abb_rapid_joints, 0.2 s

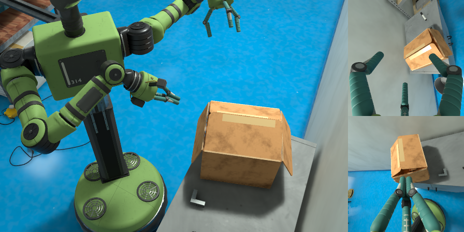R joints 82 -2 -67 111 -121 71 36, 353 249 394, 22 77 -59, 96 -28 0, 2. L joints 99 127 -40 117 -58 91 -35, 239 468 524, 78 -8 -63, -42 -80 -42, 102. Torso joints 885. Camera 1064 -2 1236, -60 21 -77, 33 94 -1
T_ROB_R: MoveAbsJ [82.3,-2.5,-66.9,110.7,-120.7,70.7,36.1], vmax, fine, tool0;
T_ROB_R: g_MoveTo 2.4;
T_ROB_L: MoveAbsJ [99.3,127.0,-40.0,116.9,-58.0,91.2,-35.1], vmax, fine, tool0;
T_ROB_L: g_MoveTo 102.0;
Set_torso [885.5];

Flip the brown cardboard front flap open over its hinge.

T_ROB_R: MoveAbsJ [76.4,-6.3,-73.1,105.5,-127.7,64.1,35.2], vmax, fine, tool0;
T_ROB_R: g_MoveTo 6.1;
T_ROB_L: MoveAbsJ [99.3,126.9,-40.0,116.9,-57.9,91.1,-35.1], vmax, fine, tool0;
